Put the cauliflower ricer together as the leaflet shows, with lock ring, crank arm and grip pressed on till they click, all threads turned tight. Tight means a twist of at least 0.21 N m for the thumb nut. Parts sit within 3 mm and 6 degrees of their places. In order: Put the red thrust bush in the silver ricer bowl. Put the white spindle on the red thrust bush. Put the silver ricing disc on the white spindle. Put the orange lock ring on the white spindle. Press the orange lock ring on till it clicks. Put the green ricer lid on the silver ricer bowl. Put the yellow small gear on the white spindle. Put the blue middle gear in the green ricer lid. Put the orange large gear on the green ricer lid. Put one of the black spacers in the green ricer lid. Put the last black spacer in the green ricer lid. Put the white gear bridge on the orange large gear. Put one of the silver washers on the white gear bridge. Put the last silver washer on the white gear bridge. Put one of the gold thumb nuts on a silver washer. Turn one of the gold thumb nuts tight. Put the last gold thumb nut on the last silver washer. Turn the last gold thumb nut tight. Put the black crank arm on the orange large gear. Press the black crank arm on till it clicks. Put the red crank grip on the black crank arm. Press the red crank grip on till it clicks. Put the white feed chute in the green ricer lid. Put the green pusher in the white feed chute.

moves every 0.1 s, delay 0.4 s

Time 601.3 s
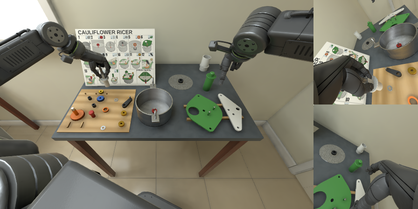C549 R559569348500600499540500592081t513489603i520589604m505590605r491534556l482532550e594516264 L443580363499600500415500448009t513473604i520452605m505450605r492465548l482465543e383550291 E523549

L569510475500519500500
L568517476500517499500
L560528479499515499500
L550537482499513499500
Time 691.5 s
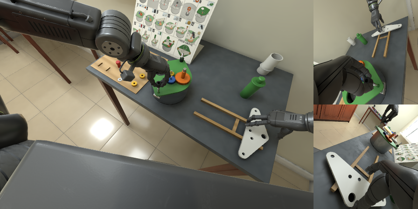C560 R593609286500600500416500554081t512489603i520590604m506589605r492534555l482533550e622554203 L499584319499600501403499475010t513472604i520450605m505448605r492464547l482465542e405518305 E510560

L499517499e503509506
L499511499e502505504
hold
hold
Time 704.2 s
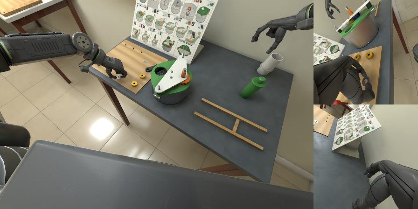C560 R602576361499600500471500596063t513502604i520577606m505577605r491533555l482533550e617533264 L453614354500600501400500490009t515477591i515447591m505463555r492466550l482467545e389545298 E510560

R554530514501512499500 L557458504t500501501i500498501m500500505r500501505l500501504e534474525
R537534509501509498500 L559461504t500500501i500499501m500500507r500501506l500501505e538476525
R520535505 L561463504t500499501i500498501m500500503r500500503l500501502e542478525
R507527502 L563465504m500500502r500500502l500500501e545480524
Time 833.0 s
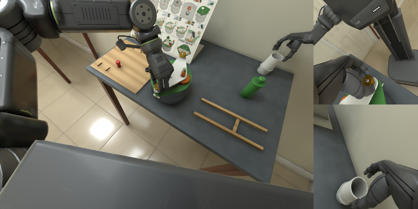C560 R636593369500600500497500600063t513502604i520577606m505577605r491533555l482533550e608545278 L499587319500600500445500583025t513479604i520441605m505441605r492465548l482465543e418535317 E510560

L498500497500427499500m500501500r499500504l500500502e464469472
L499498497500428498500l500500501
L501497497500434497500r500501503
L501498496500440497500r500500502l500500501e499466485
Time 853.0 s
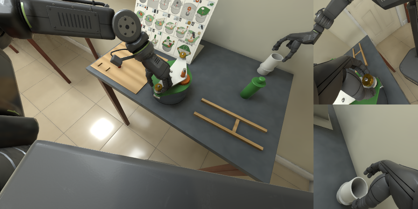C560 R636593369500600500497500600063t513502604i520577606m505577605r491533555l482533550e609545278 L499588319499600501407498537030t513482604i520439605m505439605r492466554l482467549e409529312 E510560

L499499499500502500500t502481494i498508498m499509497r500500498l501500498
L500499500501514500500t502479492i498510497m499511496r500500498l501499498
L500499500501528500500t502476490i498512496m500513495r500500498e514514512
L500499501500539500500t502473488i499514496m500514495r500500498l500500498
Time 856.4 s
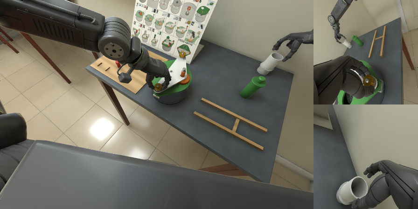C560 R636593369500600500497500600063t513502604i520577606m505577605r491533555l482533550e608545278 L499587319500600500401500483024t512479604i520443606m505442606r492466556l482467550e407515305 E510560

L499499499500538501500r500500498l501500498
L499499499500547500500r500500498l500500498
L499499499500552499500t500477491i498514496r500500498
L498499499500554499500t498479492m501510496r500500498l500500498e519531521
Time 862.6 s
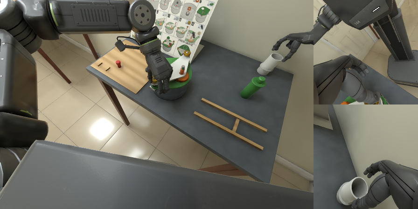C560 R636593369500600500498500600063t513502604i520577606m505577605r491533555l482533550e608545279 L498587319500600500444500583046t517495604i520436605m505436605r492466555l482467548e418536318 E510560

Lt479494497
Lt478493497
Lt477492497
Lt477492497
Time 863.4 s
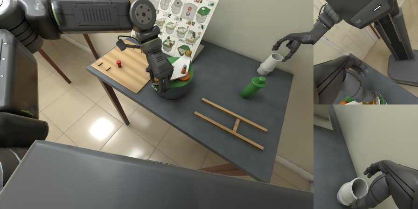C560 R637593369500600500498500600063t513502604i520577606m505577605r491533555l482533550e609545279 L499587320500600500444500583039t513488604i520436605m505437605r492466556l482467549e419536318 E510560

L497499497t493503499
L494497495t495503499
L493489495t497504500
L494480496t500504500
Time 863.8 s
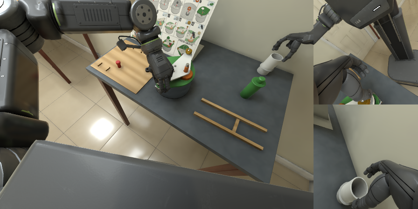C560 R636593369500600500498500600063t513502604i520577606m505577605r491533555l482533550e609545278 L499587320500600500444500583032t505482603i520436605m505437605r492466556l482467549e419536318 E510560

L495472497t506502501e497486496
L497471497t510500501
L499479498t509499501
hold
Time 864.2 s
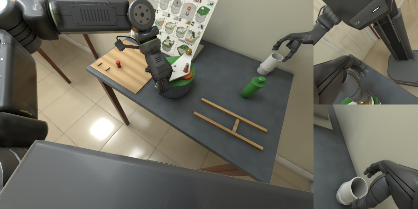C560 R636594369500600500498500600063t513502604i520577606m505577605r491533555l482533550e608545278 L498586319500600500445500583035t501484603i520436605m505437605r492466556l482467549e417536317 E510560

L499495499
hold
hold
hold
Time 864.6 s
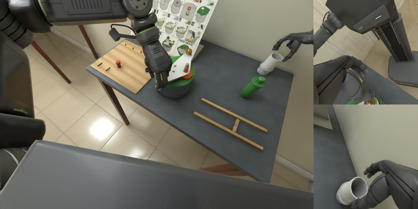C560 R636593369500600500498500600063t513502604i520577606m505577605r491533555l482533550e608545278 L497579318500600500445500583037t509486604i520436605m505437605r492466556l482467549e416532316 E510560

L500501501501496500500t501499500
L501502504500492500500t501494499i499502500m500502499r500500499
L502503507500486500500t500499500i500502500m500501500r500501500l501500501
L502504509500482500500t500497500m500502500r500500499
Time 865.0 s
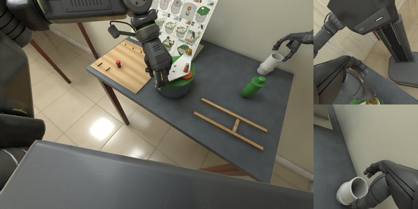C560 R636593369500600500498500600063t513502604i520577606m505577605r491533555l482533550e608545278 L497577318500600500445500583036t512485604i520436605m505437605r492466556l482467549e416531316 E510560

L503505511500478499500t500502500m500500501r500500501
L503505511501477499500t500501500e491498495
L503505511500477499500e492496495
L503505512500477500500
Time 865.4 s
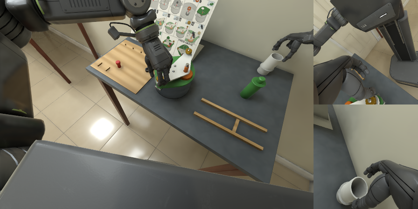C560 R636593369500600500498500600063t513502604i520577606m505577605r491533555l482533550e608545278 L497578320500600500437500578032t513482604i520438605m505438605r492467555l482467550e416531315 E510560

L503505512500477500500r500500499
L503505511500477500500
L503505509501480499500
L502505506501485499500
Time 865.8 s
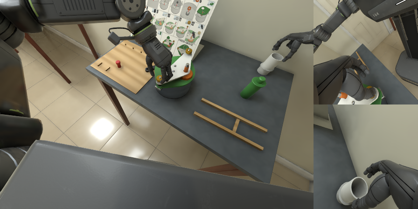C560 R636593369500600500498500600063t513502604i520577606m505577605r491533555l482533550e608545278 L499580324500600500420500560032t513483604i520438605m505438606r492466556l483467550e413531314 E510560

L501508504501491499500
L500511502500495500500
L499514501
L499515500
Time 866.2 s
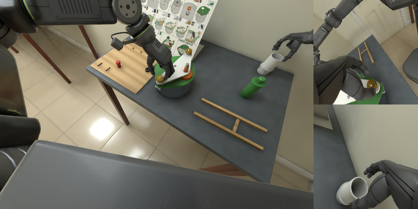C560 R636593369500600500498500600063t513502604i520577606m505577605r491533555l482533550e608545278 L500581327500600500408500539033t513483604i520438605m505438606r492466555l483467550e411530313 E510560

L499511499
hold
hold
Lt500498500i500502500m500503499
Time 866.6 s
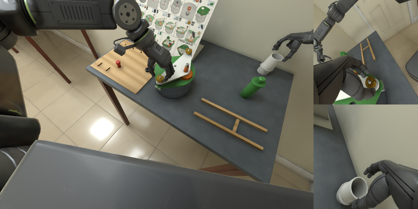C560 R636593369500600500498500600063t513502604i520577606m505577605r491533555l482533550e608545278 L500585328500600500406500533033t513483604i520438605m505438606r492466555l483467550e410531313 E510560

Lt500496500i500504500m500506499
Lt500496500i500504500m500505500
Lt500496500i500504500m500504500
Lt500497500i500504500m500499500
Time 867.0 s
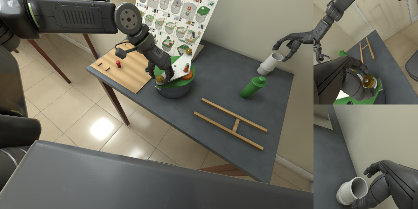C560 R636593369500600500498500600063t513502604i520577606m505577605r491533555l482533550e608545278 L500587328500600500406500533032t513483604i520438605m505438606r492466555l483467550e410532313 E510560

Lt500497500
Lt500498500i499501500m500503500
Lt501494499i499503499m500506499r500500498l500500498
Lt500495499i499503499m500505499
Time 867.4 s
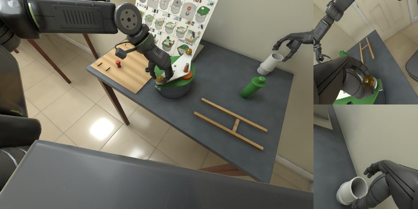C560 R636593369500600500498500600063t513502604i520577606m505577605r491533555l482533550e608545278 L500587328500600500406500533024t513479604i520443605m505441605r492466555l483467550e410532313 E510560

Lt500494498r500500497l500500498
Lt501493498i500503499l500500498
Lr500500498
Li499504499m500504498r500500498l500500498
Lm500505498r500500498
Lr500500498l501499498
Lt501490498i499506499m500506498r500500498
Lt502481493i499510497m499511496r500499498l500499498
Lt503473489i499514495m499514494
Li498514495m499515494
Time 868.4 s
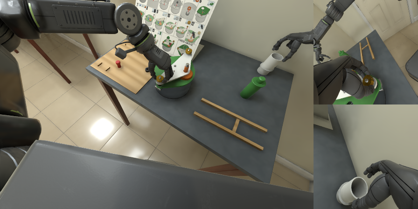C560 R636593369500600500498500600063t513502604i520577606m505577605r491533555l482533550e608545278 L500587328500600500406500533022t513477604i520443605m505442605r492467550l482466546e410532313 E510560

L499499498500503500500t503472488i498515495m500516494r500499499l500500499
L499499499500518500500e511505507
L499499499500535500500t504470486i498516494m500517493
L499499500500549500500t503469485i497517494r499499499
L499499499500553500500t501469486e539511518
L499499498500540499500t498470486
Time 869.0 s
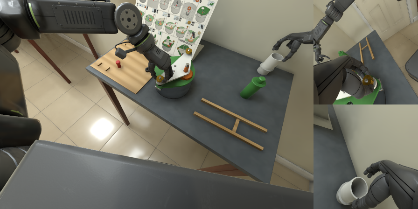C560 R636593369500600500498500600063t513502604i520577606m505577605r491533555l482533550e608545278 L500587328500600500406500535020t513476604i520444605m505443605r492465548l482465543e410532313 E510560

L498499498500524499500
Lt492471486i499518493
L498499499500504500500
Lt490471486
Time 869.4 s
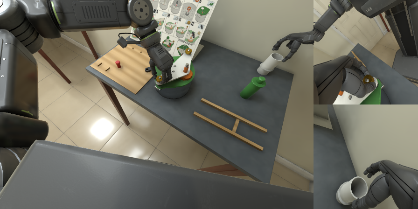C561 R636594369500600500498500600063t513502604i520577606m505577605r491533555l482533550e608545278 L500587328500600500434499575018t520474603i518443605m504445605r491464547l482465543e418536317 E510560

hold
Lt493477490i500514496m501511495
Lt496492498i500505499m501504499
L498498499t500501500i500499500m500499500
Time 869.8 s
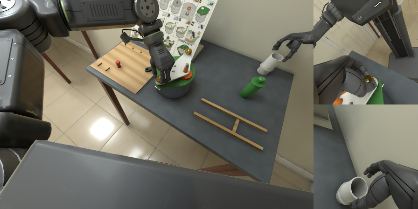C561 R636593369500600500498500600063t513502604i520577606m505577605r491533555l482533550e608545278 L500587328500600500445500583017t522474603i518444605m504446605r491464547l482465543e422536319 E510560

Lt500501500i499499500m500499500
Lt499502500i499498500m500498500
Lt499502500i499498500m500498500
Lt498507500i500494500m500495500r500501501l500500501
Lt495510500i501492500m501491499r501502503l500501503
L499498499t493509501i502494500m501493500r500501505
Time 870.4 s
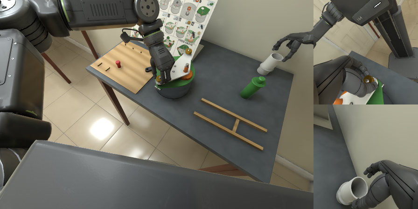C560 R636593369500600500497500600063t513502604i520577606m505577605r491533555l482533550e608545278 L500587328500600500445500584021t522476604i518442605m503443605r491464547l482465543e423536319 E510560

L499489499500498500500t494505501i502498500m501496500l501501505
L499478499500496500500t496502500r500500502
L499468499500490500500t497500500m501500500r500500502l501501503
L498462500500483500500l500500501
L498460501500478500500r500500502l500500501e486479490
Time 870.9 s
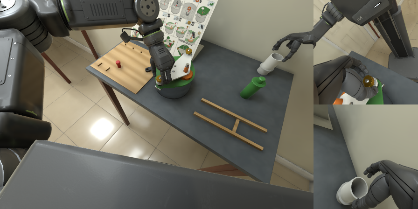C560 R636593369500600500497500600063t513502604i520577606m505577605r491533555l482533550e608545278 L500587329500600500445500583038t518485604i519434605m504435605r492466550l482466545e423536319 E510560

L497461502500476500500r500500502e486478489
L497463504500475500500e486478488
L497465505500475500500
L496466507500475499500
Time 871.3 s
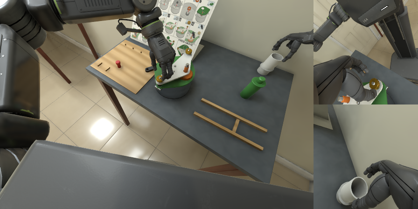C560 R636594369500600500497500600063t513502604i520577606m505577605r491533555l482533550e608545278 L500579329500600500438500578040t513487604i520434605m505434605r492466553l482467549e421533318 E510560

L496468508500475499500t500497500i500503500m500503500
L495470509500474499500t500496500i500502500m500502500
L495472511500474500500t501484497i499507499m500507498r500500499l500500499e491483488
L494474513500474500500t500498500i500501500m500501500r500500501l501500500e492483488
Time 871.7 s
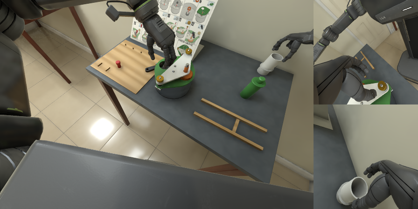C560 R636594369500600500497500600063t513502604i520577606m505577605r491533555l482533550e608545278 L500567330500600500419499559040t513487604i520434605m505434605r492466555l482467550e416526314 E510560

L493477516500475500500t501487497i499507499m500507499r500500499l500500499e493484488
L492481518500475500500t499507501i500499500m500499501r500500501l500500501e494486489
L492484521500475499500i500499501
L491489522500475499500i501497501
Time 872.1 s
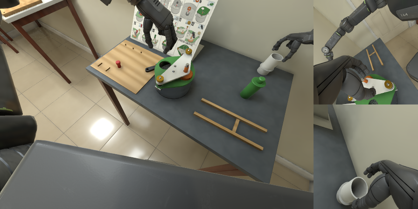C560 R636594369500600500497500600063t513502604i520577606m505577605r491533555l482533550e608545278 L499557333500600500406500534031t513481604i520437605m505437605r492466555l482467550e412521310 E510560

L491494524501474500500
L491499524501474500500
L491503522501476500500
L493503515501483500500e499494496
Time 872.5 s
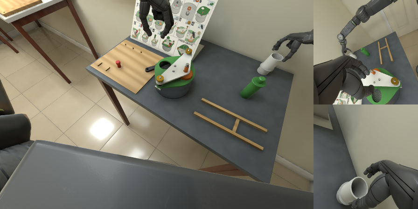C560 R636593369500600500498500600063t513502604i520577606m505577605r491533555l482533550e608545278 L497551339500600500400500506028t513480604i519439605m505439605r492466555l482467550e410515306 E510560

L496502508500490500500e501495498
hold
L499500500
hold
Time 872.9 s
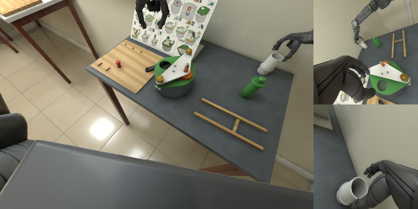C560 R636593369500600500497500600063t513502604i520577606m505577605r491533555l482533550e608545278 L494550347500600500402500478032t512483604i520438605m505438605r492466556l482467550e408513304 E510560

hold
hold
L497504505500492500500
L495509511500484500500
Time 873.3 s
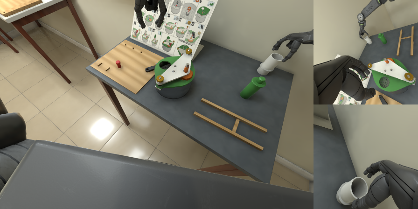C560 R636593369500600500498500600063t513502604i520577606m505577605r491533555l482533550e608545278 L493550349500600500405500470033t512483604i520438605m505438605r492466556l482467550e408512303 E510560

L493513516501478500500
L493515517501476500500
L493517517501475499500e506490497
L494519516500475499500
L494520514500475500500e507495501
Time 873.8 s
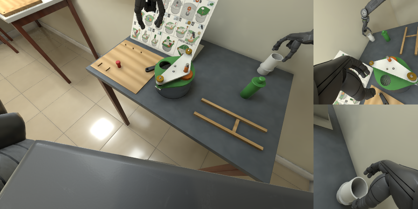C560 R636593369500600500498500600063t513502604i520577606m505577605r491533555l482533550e608545278 L493552351500600500408500460033t512483604i520438605m505438605r492466556l482467550e408512303 E510560

L494521513500475500500e508498504
L494522512501475500500e507504507
L495522512501474500500e508505508
L495523511501474500500e508509511
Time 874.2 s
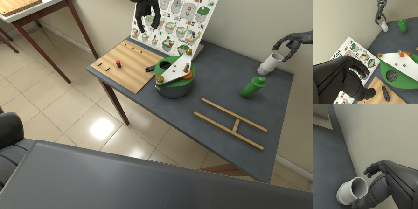C560 R636593369500600500498500600063t513502604i520577606m505577605r491533555l482533550e608545278 L491558357500600500422500437033t512484604i520438605m505438605r492466556l482467550e409509302 E510560

L496524510500474500500e510509512
L496525509501474500500
L496526509501475500500e514509513
L496527508501475500500e514512514
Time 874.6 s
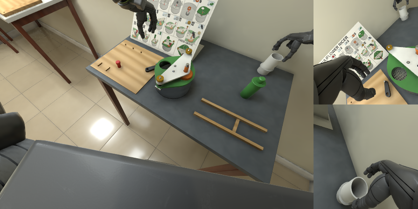C560 R636593369500600500498500600063t513502604i520577606m505577605r491533555l482533550e608545278 L489565361500600500443500418033t512484604i520438605m505438605r492466556l482467550e411509303 E510560

L497528508500474499500e516513515
L497529507500474499500
L497530506500474500500
L497531505501474500500
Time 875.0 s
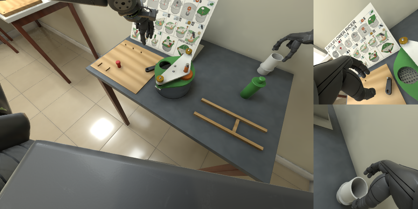C560 R636593369500600500498500600063t513502604i520577606m505577605r491533555l482533550e608545278 L488572364500600500465500406033t512484604i520438605m505438605r492466556l482467550e415511307 E510560

L497532504501475500500
L497534504501475500500
L497536503500475500500
L498539502500475500500e529519515
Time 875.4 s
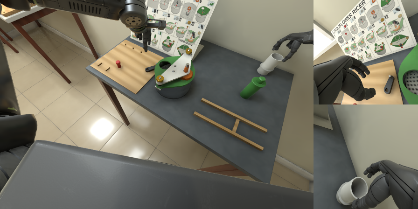C560 R636593369500600500498500600063t513502604i520577606m505577605r491533555l482533550e608545278 L487583367500600500496500400033t512484604i520438605m505438605r492466556l482467550e420515311 E510560

L499541502500476500500e529520514
L499539501501483500500
L499535500501490500500
L498524499
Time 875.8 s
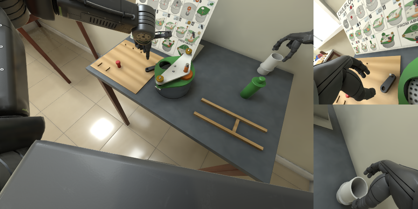C560 R636593369500600500498500600063t513502604i520577606m505577605r491533555l482533550e608545278 L487594369500600500523500403033t512484604i520438605m505438605r492466556l482467550e427519316 E510560

L499513498500498500500
hold
L499501499
hold
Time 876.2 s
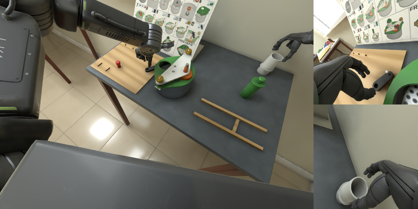C561 R636594369500600500498500600063t513502604i520577606m505577605r491533555l482533550e608545278 L487606369500600500541500409033t512484604i520438605m505438605r492466556l482467550e434526319 E510560

hold
L499508499500501500500
L500517499
L500522499
L500521499
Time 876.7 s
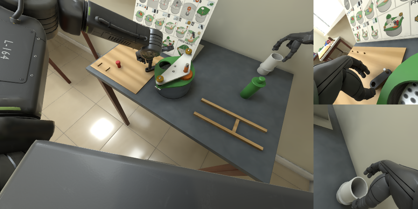C560 R636594369500600500498500600063t513502604i520577606m505577605r491533555l482533550e608545278 L487609369500600500542500409033t512484604i520438605m505438605r492466556l482467550e435528320 E510560

L500514499
hold
hold
Lt501497500i500503500m500502500
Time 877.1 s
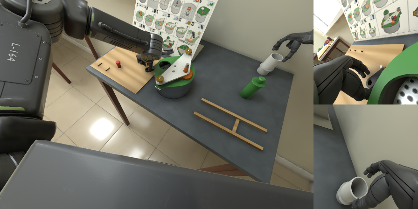C560 R636594369500600500498500600063t513502604i520577606m505577605r491533555l482533550e608545278 L487614369500600500541500409033t512484604i520438605m505438605r492466556l482467550e436530321 E510560

Lt501491500i500509500m500508500
Lt500492500i500507500m500507500
Lt500495499i499503499m500502499r500500499l501500499
Lt501491498i499504499m500503499r500500497l501500498
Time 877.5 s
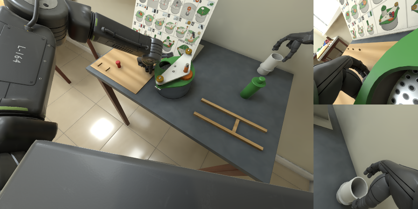C560 R636594369500600500498500600063t513502604i520577606m505577605r491533555l482533550e608545278 L487616369500600500541500409032t512483604i520438605m505438605r492466556l482467550e437533322 E510560

Lt501489497i499505498m500504498
L498498499l500500498
L499489499t501490497i499507498m500505498r500500498l500500498e500492498
L499476499500501500500r500500498e497485496
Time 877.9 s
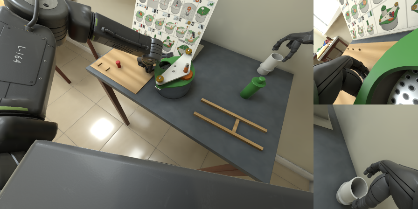C560 R636594369500600500498500600063t513502604i520577606m505577605r491533555l482533550e608545278 L487616369500600500541500409021t512477604i520444605m505444605r492466555l482467550e437533322 E510560

L500458498500505500500r500500498l501500498e491475492
L501443497500510500500i500506499r500500498e484468488
L504432495500516500500e480464484
L507428492500521500500r500500498l500500498e478464482
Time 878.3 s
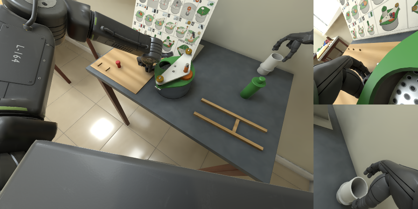C561 R636593369500600500497500600063t513502604i520577606m505577605r491533555l482533550e608545278 L487615369500600500541500409019t513476604i520445605m506444604r492466552l482467547e437532321 E510560

L512430489500524500500e480468482
L516434486500526500500e483472483
L521440483500526500500e487476484
L526445480500526500500m499505499r500499499l500499499e493480487
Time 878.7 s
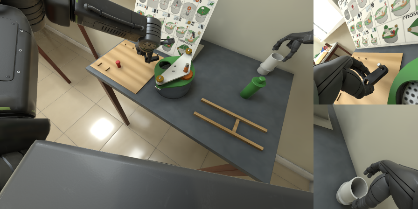C561 R636593369500600500497500600063t513502604i520577606m505577605r491533555l482533550e608545278 L488597369500600500530500405019t513476604i520445605m506444604r492466550l483467546e432522318 E510560

L531451476500526500500e499483490
L536457472500527499500e504486493
L541466468500527499500e510489496
L545475465499527500500r500499499l500499499e516492499
